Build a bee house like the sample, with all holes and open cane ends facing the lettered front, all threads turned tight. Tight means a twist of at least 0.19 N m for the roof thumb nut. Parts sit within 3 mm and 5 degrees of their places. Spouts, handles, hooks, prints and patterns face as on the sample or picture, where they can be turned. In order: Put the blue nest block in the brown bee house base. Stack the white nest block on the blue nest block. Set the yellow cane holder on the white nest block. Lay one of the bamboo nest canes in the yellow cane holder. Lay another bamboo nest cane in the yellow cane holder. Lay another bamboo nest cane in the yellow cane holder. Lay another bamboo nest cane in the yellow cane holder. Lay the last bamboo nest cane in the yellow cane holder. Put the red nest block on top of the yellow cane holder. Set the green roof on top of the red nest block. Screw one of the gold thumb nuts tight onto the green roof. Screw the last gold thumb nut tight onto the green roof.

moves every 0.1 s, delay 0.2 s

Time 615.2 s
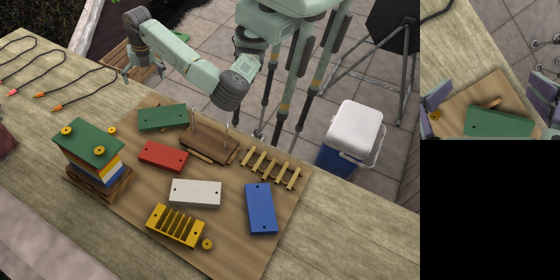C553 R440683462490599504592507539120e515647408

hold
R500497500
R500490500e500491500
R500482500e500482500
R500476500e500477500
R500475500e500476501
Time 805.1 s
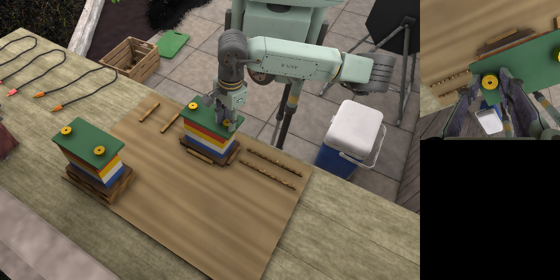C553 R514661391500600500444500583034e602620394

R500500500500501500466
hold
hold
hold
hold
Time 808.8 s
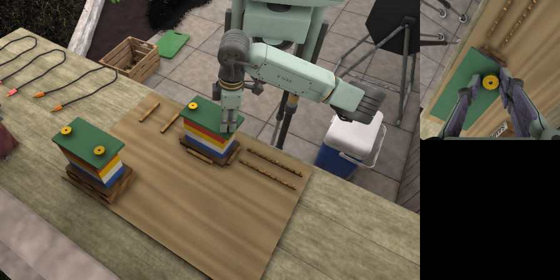C553 R514661391499600500504500400034e598634383

hold
R500496500
R500491500
R500484501501497501500
R499479501502493503500e502488507
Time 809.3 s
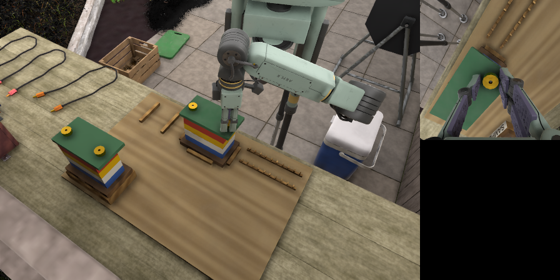C553 R514660391500600500504500400034e598634383

R498478502504487505500
R497481503506481507540
R496484503509476508540
R496488504510475508540
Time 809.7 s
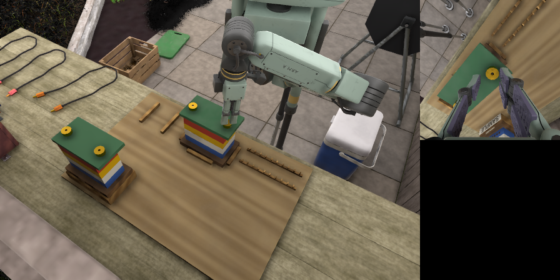C553 R514652392494600504518505402034e598630386

R496489504512474508539e517497514
R496490505512475508500
R496490504512477507500
R497492503510482505500
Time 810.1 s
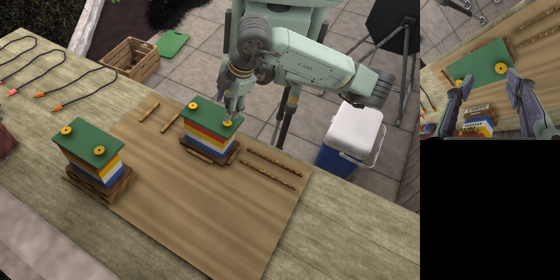C553 R512647393479597514550523417062e604628391

R498495502508487503500
R499497501505493502500
hold
hold
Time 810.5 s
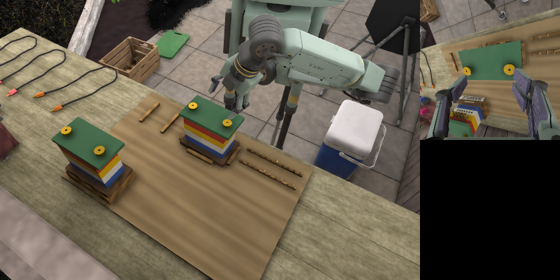C553 R511644395469593520567536435080e609628394

R500500500500500500500
hold
hold
hold
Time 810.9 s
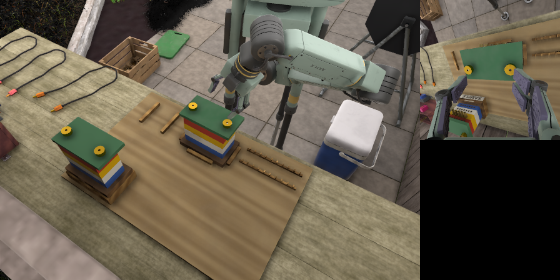C553 R511643395468592521567538436080e609629395

hold
hold
hold
hold
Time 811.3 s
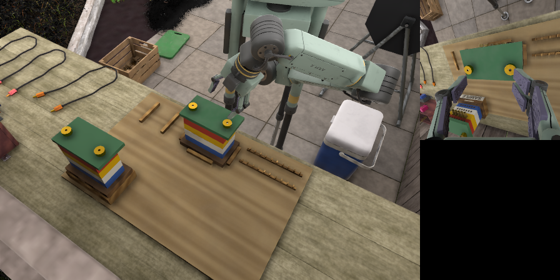C553 R511643395468592521567538436080e609629395

done
